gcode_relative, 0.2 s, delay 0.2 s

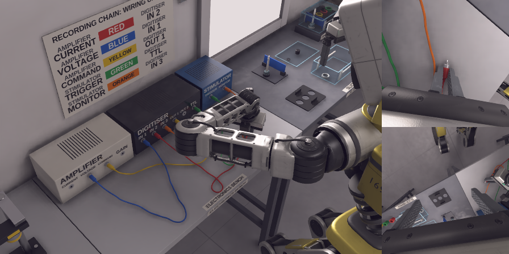R 340 -150 1088, 0 0 -100, 0 100 0, 110. L 432 93 795, 22 -27 -94, -77 -64 0, 12. Base. Camera -405 785 1821, 64 -35 -69, -48 -88 0

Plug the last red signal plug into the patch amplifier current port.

T2 G91 G1 X-22.9 Y-0.8 Z19.4 A0.4 B-0.2 C1.2 S0.0
